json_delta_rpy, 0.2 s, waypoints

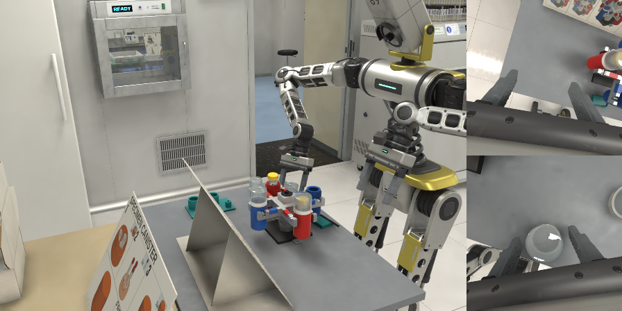R 327 -205 37, 32 17 -93, 48 -88 0, 73. L 363 262 232, 42 2 -91, 6 -100 1, 80. Base. Camera 1055 1025 722, -35 -86 -36, -92 39 -3

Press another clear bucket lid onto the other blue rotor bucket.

{"right": {"position": {"x": 0.0, "y": 0.0, "z": -7.0}}, "left": {"position": {"x": 0.2, "y": 0.3, "z": 0.0}}}
